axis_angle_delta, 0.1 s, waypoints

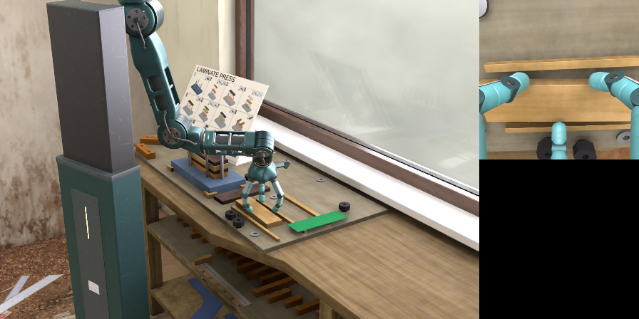R 314 -249 47, 0 0 -100, -79 -61 0, 74, tips 0 -45 153, 39 23 153, -39 22 153. Base. Camera -1153 -1324 926, 73 58 -37, 62 -78 0

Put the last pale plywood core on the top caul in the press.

position: 0.0 0.0 -0.2; rotation: 0.39 0.38 0.84 0.6; gripper: 6.9; thumb: 0.0 0.3 0.0; index: -0.3 -0.2 0.0; middle: 0.2 -0.1 0.0
base: 0.0 0.0 0.0
